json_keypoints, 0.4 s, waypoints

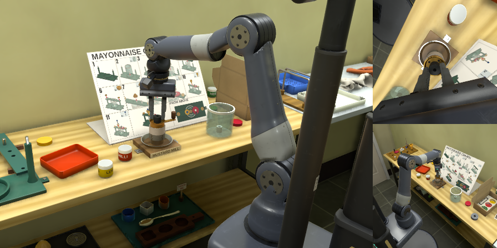R 530 10 118, 0 0 -100, 75 66 0, 26. Camera -328 809 625, 61 -67 -42, -72 -69 5
{"arm": {"points": [530.0, 10.4, 238.3, 512.6, -5.4, 118.4, 547.4, 25.4, 118.3]}}

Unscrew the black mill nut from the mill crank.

{"arm": {"points": [530.2, 10.3, 238.6, 525.1, -7.1, 118.5, 534.6, 29.1, 118.7]}}
